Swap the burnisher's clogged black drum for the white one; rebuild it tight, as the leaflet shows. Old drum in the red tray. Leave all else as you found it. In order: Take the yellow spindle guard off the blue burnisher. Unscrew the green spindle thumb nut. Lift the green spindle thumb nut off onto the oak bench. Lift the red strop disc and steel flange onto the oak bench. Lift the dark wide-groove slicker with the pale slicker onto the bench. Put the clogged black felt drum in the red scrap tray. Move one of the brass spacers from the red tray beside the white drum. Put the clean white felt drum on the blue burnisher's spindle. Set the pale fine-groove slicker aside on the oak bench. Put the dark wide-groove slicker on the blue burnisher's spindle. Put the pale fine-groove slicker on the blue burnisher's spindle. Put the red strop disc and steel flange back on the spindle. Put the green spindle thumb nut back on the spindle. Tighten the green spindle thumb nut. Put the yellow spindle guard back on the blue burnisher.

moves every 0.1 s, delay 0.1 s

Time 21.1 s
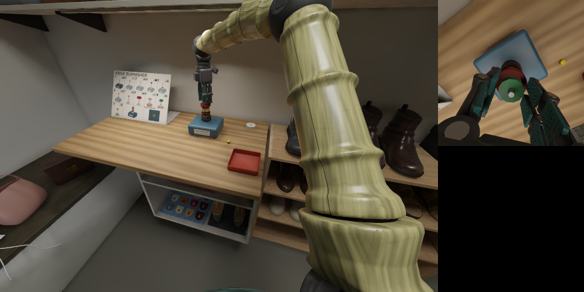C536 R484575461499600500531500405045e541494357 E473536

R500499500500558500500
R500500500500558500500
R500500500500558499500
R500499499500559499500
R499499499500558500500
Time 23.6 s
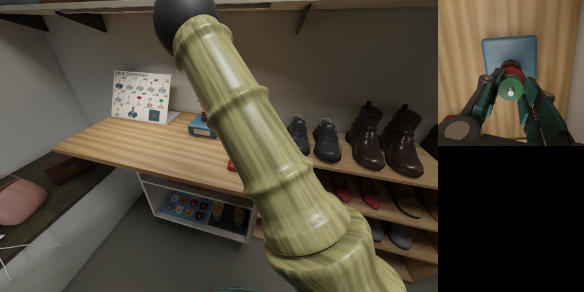C536 R484574461500600500559500581035e487498341 E473536

R500500500500445501500
R499500499500443500500
R500500499499443500500
R500500499499442500500
R500500499499443501500
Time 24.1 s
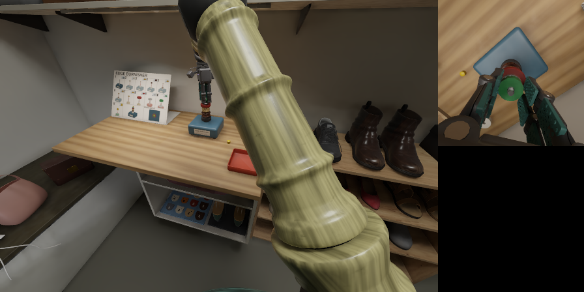C536 R484574461500600501461499592035e498493343 E473536

R500500499499443500500
R500500499499442500500
R500500499499443500500
R500500499499443500500
R500500499499443500500
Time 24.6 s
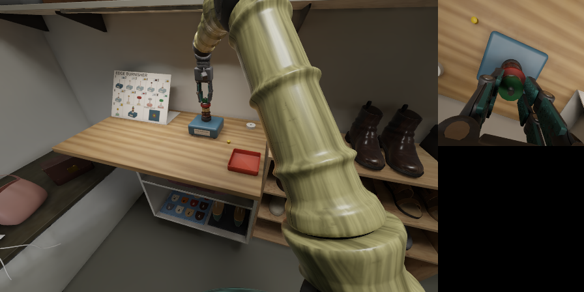C536 R484574461500600501400500509035e513489346 E473536

R500500499499443500500
R501500499499443500500
R501500499499443500500
R501500499499443500500
R501500499499442500500
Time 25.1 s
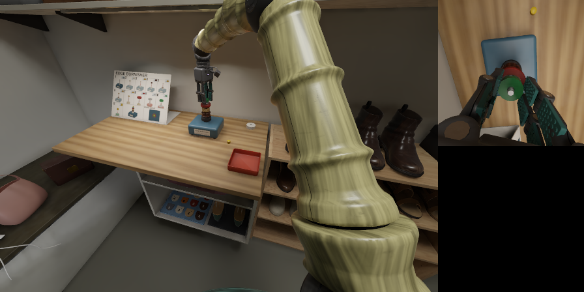C536 R484574461500600500444500417035e528490351 E473536

R501500500499442500500
R501500500499443500500
R500500500499443500500
R500500500499442500500
R500500500499442500500
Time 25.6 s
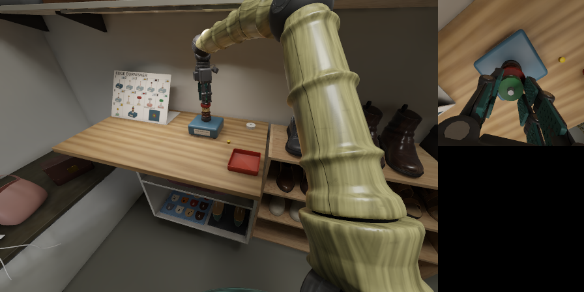C536 R484574460500600501546501411035e541493357 E473536

R500500500499442500500
R499500500499443500500
R499500500499444500500
R498500500499446500500
R498500500500464500500
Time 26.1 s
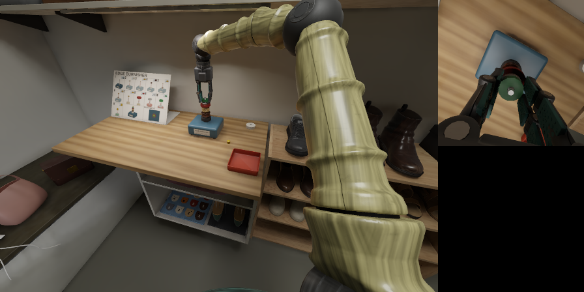C536 R484574460500600500600500498035e551500362 E473536

R498500500500485500500
hold
hold
R499500500500500500500
hold
hold
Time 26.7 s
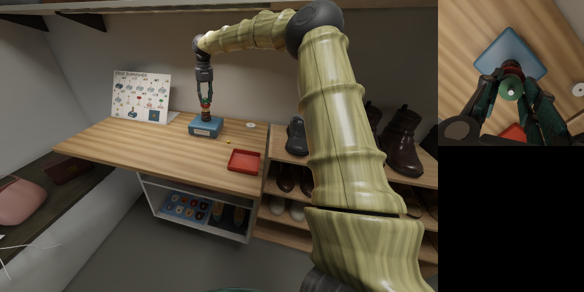C536 R484574460500600500598500522035e554502364 E473536

hold
R499500500500504500510
R498500500500522500509
R498500500500541500500
R498500499500551500500
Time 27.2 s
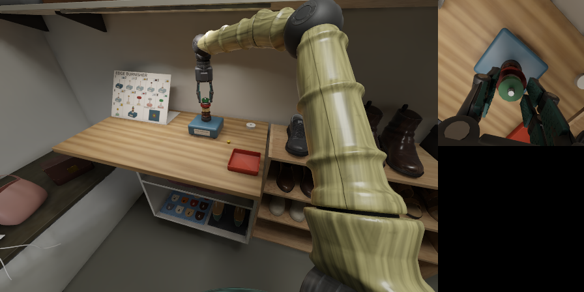C536 R484574461500600500600500500044e553501363 E473536

R500499499501554500500
R500499499501556500500
R500499500500557500500
R499499500500557500500
R500499500500557500500
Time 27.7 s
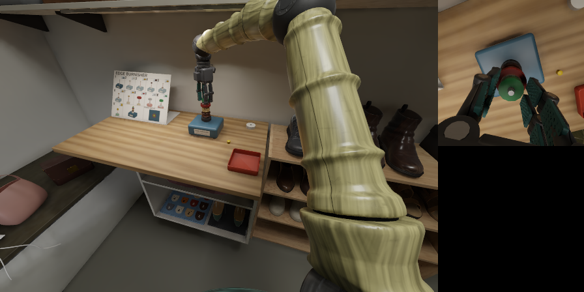C536 R484574461499600500551500414044e543495358 E473536

R500499499500557499500
R500500499500557499500
R499500500500556500500
R500500500500557500500
R500499499500557500500
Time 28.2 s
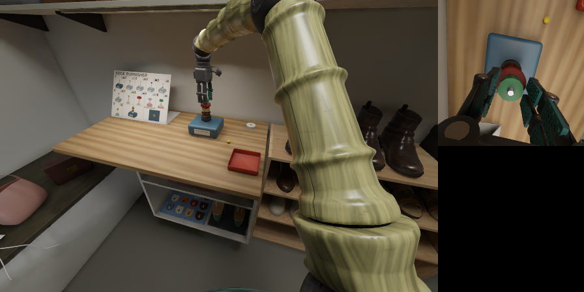C536 R484574461499600500450499414044e530490353 E473536

R499499499500556499500
R500499500500557499500
R500500500501557500500
R500500500501557500500
R500500499500556500500
